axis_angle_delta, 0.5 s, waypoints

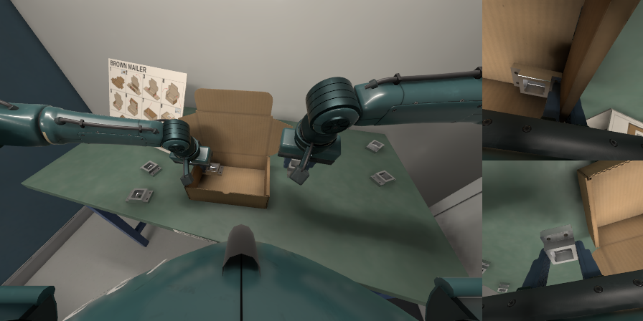R 395 -144 139, 33 -7 -94, 23 97 1, 39. L 489 141 29, 38 -4 -92, 13 99 1, 9. Base. Head 0 46. Camera 110 0 447, 70 0 -72, 0 -100 0

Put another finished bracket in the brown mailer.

right position: 0.0 0.0 0.0; rotation: 0.82 -0.29 -0.49 0.2; gripper: 3.0
left position: -0.2 -7.9 -0.1; rotation: 0.00 0.00 -1.00 3.4; gripper: 0.0
